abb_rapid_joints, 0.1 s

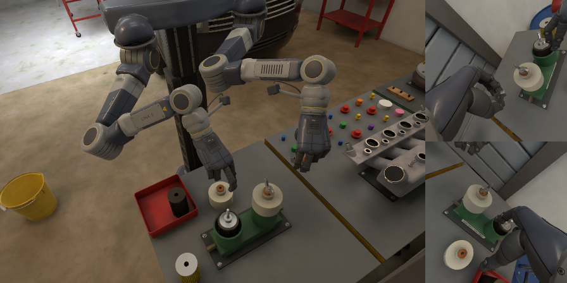R joints 45 65 -70 112 45 -91 43, 493 -149 1042, -1 0 -100, 99 14 -1, 93, tips 15 -8 124, 24 98 127, 6 102 126, -10 40 66, -21 39 59. L joints -49 85 72 77 -48 -87 -59, 598 34 1089, 0 0 -100, -80 60 0, 12, tips 16 -32 124, 23 -58 125, 6 -59 125, -10 -43 56, -22 -41 51. Torso joints 623. Base. Camera 880 -346 1622, -63 29 -72, 47 88 -6
T_ROB_R: MoveAbsJ [44.9,65.0,-69.6,111.8,44.9,-91.1,42.9], vmax, fine, tool0;
T_ROB_R: g_MoveTo 92.6;
T_ROB_R: Set_thumb [15.3,-8.1,124.1];
T_ROB_R: Set_index [23.5,97.5,126.8];
T_ROB_R: Set_middle [6.0,101.5,125.6];
T_ROB_R: Set_ring [-9.8,40.1,65.8];
T_ROB_R: Set_little [-21.3,39.0,59.1];
T_ROB_L: MoveAbsJ [-48.9,85.1,72.4,76.7,-48.3,-87.2,-59.3], vmax, fine, tool0;
T_ROB_L: g_MoveTo 11.6;
T_ROB_L: Set_thumb [15.5,-32.1,123.8];
T_ROB_L: Set_index [23.2,-58.1,125.5];
T_ROB_L: Set_middle [6.5,-59.4,125.0];
T_ROB_L: Set_ring [-10.4,-42.5,55.7];
T_ROB_L: Set_little [-21.9,-41.5,50.7];
Set_torso [623.3];
Set_base [0.0,0.0,0.0];

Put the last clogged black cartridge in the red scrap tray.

T_ROB_R: MoveAbsJ [42.1,69.3,-65.6,102.6,47.2,-89.5,39.8], vmax, fine, tool0;
T_ROB_R: g_MoveTo 92.8;
T_ROB_R: Set_thumb [15.4,-8.8,124.2];
T_ROB_R: Set_index [23.1,101.9,125.6];
T_ROB_R: Set_middle [6.0,101.5,125.5];
T_ROB_R: Set_ring [-9.9,40.0,66.2];
T_ROB_R: Set_little [-21.1,39.1,58.6];
T_ROB_L: g_MoveTo 0.0;
T_ROB_L: Set_thumb [15.5,-42.1,120.9];
T_ROB_L: Set_index [23.1,-52.9,124.0];
T_ROB_L: Set_middle [6.0,-52.3,122.1];
T_ROB_L: Set_ring [-10.2,-42.4,55.7];
T_ROB_L: Set_little [-21.5,-41.5,50.7];
Set_base [0.0,0.1,0.0];
